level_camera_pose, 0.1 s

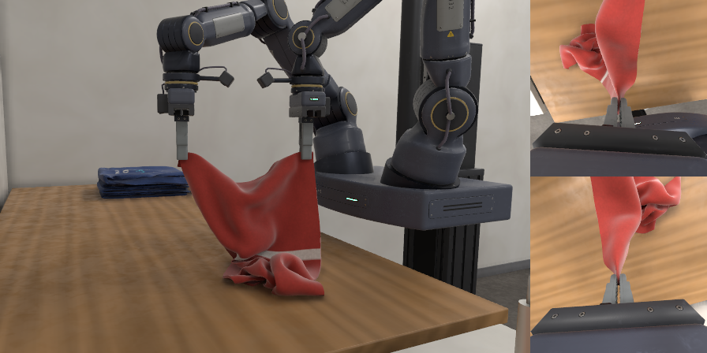R -160 63 887, 0 100 0, 17 0 -99, 4. L 83 64 930, 0 100 0, -17 0 99, 4. Base. Camera 1086, 0 12 99, 100 -1 0
R460516472500600500517500401004 L521516483500600500483500599004 B500500500

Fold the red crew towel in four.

R460510472500600500512500401000 L522510481500600500487500599000
